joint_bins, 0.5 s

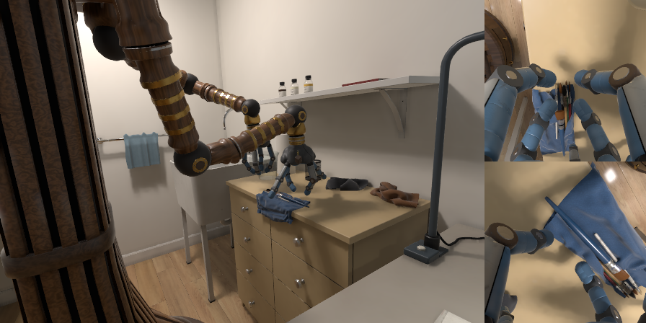R joints -57 23 54 96 -19 -106 -95, 638 -88 200, 5 0 -100, -6 100 0, 48, tips 0 -34 179, 146 0 158, 0 34 179, -143 0 160. L joints 42 79 -116 108 64 -68 -60, 613 149 245, 10 0 -99, 71 70 7, 40, tips 0 30 179, 30 0 179, 0 -30 179, -30 0 178. Torso joints 464. Base. Camera 0 -781 494, 48 86 -18, 86 -50 -7

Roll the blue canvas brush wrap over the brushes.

127 128 128 124 128 131 132 63 128 128 128 128 128 128 128 128 128 128 128 128 128 128 128 128 128 128 128 53 128 128 128 128 128 128 128 128 128 128 128 128 128 128 128 128
